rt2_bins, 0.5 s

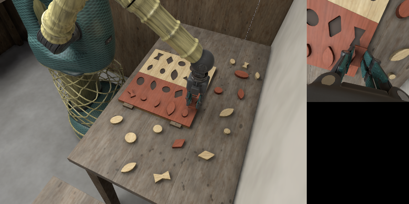R 771 -167 67, 1 0 -100, 99 11 1, 30. Base. Camera 906 -813 852, -29 55 -78, 88 47 0

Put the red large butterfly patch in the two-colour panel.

0 115 149 121 129 128 130 255 128 128 128
